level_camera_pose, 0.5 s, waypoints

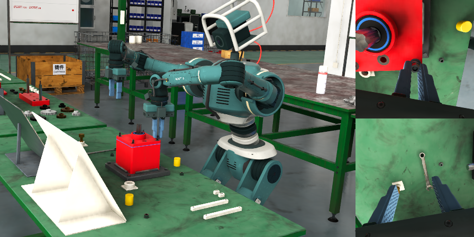R -253 407 2121, 0 100 -1, 56 0 -83, 56. L -50 494 1816, 0 100 1, 95 0 33, 12. Base. Camera 654, 1 23 97, 100 -6 0
R437602780500600499556500417056 L488623704500600501595500533012 B500500500

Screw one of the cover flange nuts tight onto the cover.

L487624704499600501583501444000
